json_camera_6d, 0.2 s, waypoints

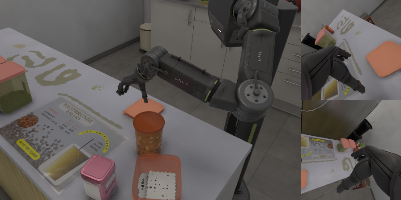R -75 -457 838, 0 80 60, -100 6 -7, 81, tips 13 -10 103, 18 89 104, 3 90 105, -11 90 102, -24 88 86. L -57 -16 900, 0 81 58, 80 35 -48, 81, tips 13 11 103, 18 -88 104, 3 -90 105, -10 -90 102, -23 -88 86. Camera 1652, 0 -80 -59
{"right": {"position": [-0.075, -0.457, 0.838], "rotation": [0.090, 0.594, -0.799, -0.996, 0.056, -0.071], "gripper": 0.081, "thumb": [0.013, -0.010, 0.103], "index": [0.018, 0.089, 0.104], "middle": [0.003, 0.090, 0.105], "ring": [-0.011, 0.090, 0.102], "little": [-0.024, 0.088, 0.086]}, "left": {"position": [-0.057, -0.016, 0.900], "rotation": [0.598, -0.467, 0.651, 0.801, 0.351, -0.485], "gripper": 0.081, "thumb": [0.013, 0.011, 0.103], "index": [0.018, -0.088, 0.104], "middle": [0.003, -0.090, 0.105], "ring": [-0.010, -0.090, 0.102], "little": [-0.023, -0.088, 0.086]}}

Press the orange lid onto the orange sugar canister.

{"right": {"position": [-0.075, -0.457, 0.838], "rotation": [0.090, 0.594, -0.799, -0.996, 0.057, -0.070], "gripper": 0.081, "thumb": [0.013, -0.010, 0.103], "index": [0.018, 0.089, 0.104], "middle": [0.003, 0.090, 0.105], "ring": [-0.011, 0.090, 0.102], "little": [-0.024, 0.088, 0.086]}, "left": {"position": [-0.040, -0.018, 0.966], "rotation": [0.626, -0.461, 0.629, 0.780, 0.372, -0.504], "gripper": 0.081, "thumb": [0.013, 0.011, 0.103], "index": [0.018, -0.089, 0.104], "middle": [0.003, -0.090, 0.105], "ring": [-0.010, -0.091, 0.102], "little": [-0.023, -0.088, 0.086]}}
